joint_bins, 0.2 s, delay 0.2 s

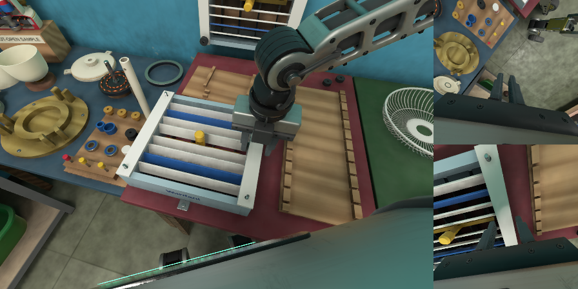R joints 112 42 -124 133 -90 66 114, 305 -152 82, -2 -1 -100, -47 -88 1, 42. L joints 112 77 -84 115 -73 112 -49, 340 349 277, 0 0 -100, -100 0 0, 13. Torso joints 363. Base. Head -13 57. Camera 108 -16 442, 52 -12 -84, -23 -97 0

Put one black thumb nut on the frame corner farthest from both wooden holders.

135 142 127 129 133 134 92 97 128 128 128 128 128 128 128 29 128 128 128 128 128 128
